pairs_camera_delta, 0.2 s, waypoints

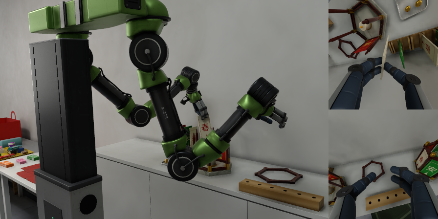R 417 46 1166, 66 48 58, 62 9 -78, 32, tips 0 -25 145, 12 24 147, -12 24 147. L 205 36 1637, 43 90 3, -29 11 95, 0, tips 0 8 144, 12 -7 146, -12 -8 146. Base. Camera 509, -3 -99 -14

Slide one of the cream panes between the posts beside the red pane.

R: position x=+0 y=+0 z=+0 rotation rx=+0.0 ry=+0.0 rz=-0.1 grip=+1 thumb thumb_x=+0 thumb_y=+1 thumb_z=+0 index index_x=+0 index_y=+0 index_z=+0 middle middle_x=+0 middle_y=+0 middle_z=+0 | L: position x=-9 y=+43 z=-29 rotation rx=+5.0 ry=+2.0 rz=+8.1 thumb thumb_x=+0 thumb_y=-14 thumb_z=-7 index index_x=+0 index_y=+13 index_z=-6 middle middle_x=+0 middle_y=+13 middle_z=-6 | base forward=+0 left=+0 turn_left=+0.0
